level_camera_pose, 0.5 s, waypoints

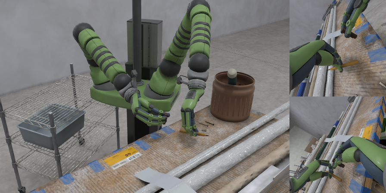R 73 526 909, 91 22 -37, -40 17 -90, 10, tips 15 30 147, 22 55 144, 6 55 144. L 183 577 889, 22 96 -19, 53 5 85, 7, tips 15 -29 146, 23 -50 143, 6 -53 144. Camera 1703, 0 44 90, 100 0 0
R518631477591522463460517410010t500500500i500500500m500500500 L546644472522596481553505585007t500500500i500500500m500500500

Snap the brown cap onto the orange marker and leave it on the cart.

R518631477590522463460517410000t501513499i499493497m499493497 L546644472523595479553506584000t501482499i497510496m499507497
